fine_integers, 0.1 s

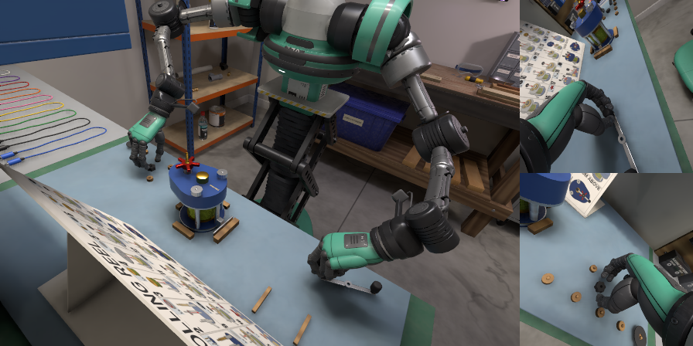R 478 -215 47, 3 -1 -100, 100 8 3, 34, tips 15 23 124, 24 71 125, 7 71 125, -10 40 66, -22 39 59. L 484 350 49, 3 -1 -100, -33 94 -2, 9, tips 15 -35 123, 23 -58 125, 6 -60 125, -10 -43 56, -22 -42 51. Base. Camera 857 358 525, -70 -38 -60, -56 82 12
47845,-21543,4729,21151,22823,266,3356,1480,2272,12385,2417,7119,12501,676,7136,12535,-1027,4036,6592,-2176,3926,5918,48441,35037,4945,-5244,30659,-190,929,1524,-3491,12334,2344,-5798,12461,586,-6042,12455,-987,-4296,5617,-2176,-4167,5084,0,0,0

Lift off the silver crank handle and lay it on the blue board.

47843,-21544,4732,21151,22822,266,3326,1501,2340,12382,2412,7040,12497,672,7129,12539,-1032,4039,6518,-2152,3928,5920,48456,35040,4759,-5245,30660,-180,0,1634,-5193,11704,2219,-5011,12174,530,-5222,12095,-1009,-4241,5585,-2140,-4168,5079,3,10,0
